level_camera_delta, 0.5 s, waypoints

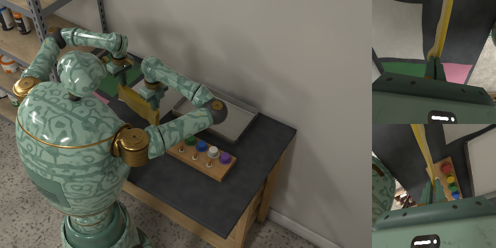R -126 1208 1170, 0 100 0, 72 0 70, 9. L -271 1208 1313, 0 100 -1, -72 -1 -70, 2. Base. Camera 1413, 0 75 66, 100 0 0

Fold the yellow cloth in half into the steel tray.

R500500500500500500496 L500500500500500499499 B543492421
